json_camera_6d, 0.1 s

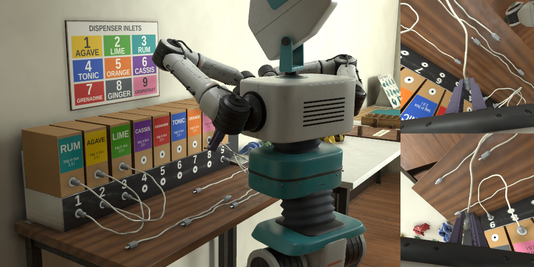R 247 -16 2022, -3 80 60, -98 9 -16, 16. L 45 44 1744, -44 85 30, 14 40 -91, 16. Base. Camera 1451, -1 -98 -21
{"right": {"position": [0.247, -0.016, 2.022], "rotation": [0.183, 0.596, -0.782, -0.983, 0.090, -0.161], "gripper": 0.016}, "left": {"position": [0.045, 0.044, 1.744], "rotation": [0.889, 0.356, 0.288, 0.136, 0.396, -0.908], "gripper": 0.016}, "base": [0.000, 0.000, 0.000]}

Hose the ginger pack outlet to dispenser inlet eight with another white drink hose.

{"right": {"position": [0.235, -0.021, 2.032], "rotation": [0.320, 0.590, -0.741, -0.943, 0.126, -0.307], "gripper": 0.000}, "left": {"position": [0.049, 0.035, 1.776], "rotation": [0.912, 0.374, 0.167, -0.015, 0.438, -0.899], "gripper": 0.000}, "base": [0.000, 0.000, 0.000]}
